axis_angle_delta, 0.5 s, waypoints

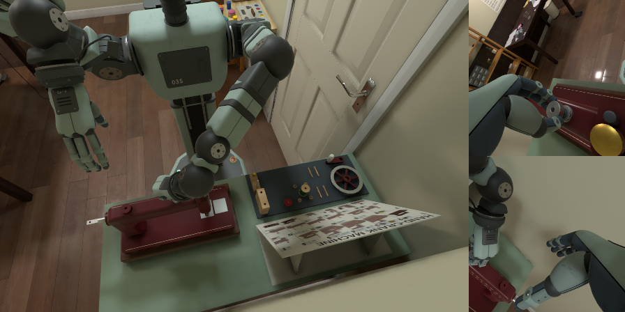R 437 -187 478, 0 0 -100, 100 0 0, 81, tips 13 -10 103, 18 89 104, 3 90 105, -11 90 102. L 466 -104 250, 0 0 -100, 54 84 0, 17, tips 12 -23 104, 21 -54 105, 5 -53 105, -8 -34 49. Base. Camera 750 -7 849, -52 13 -85, 24 97 0

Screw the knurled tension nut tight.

right position: 0.1 0.1 0.0
left position: -0.1 0.2 0.0; rotation: 0.01 0.02 -1.00 24.2; gripper: 0.3; thumb: 0.2 -1.1 -0.3; index: -0.2 0.8 -0.2; middle: 0.0 0.6 -0.3; ring: 0.0 -0.1 -0.1
base: 0.0 0.0 0.0
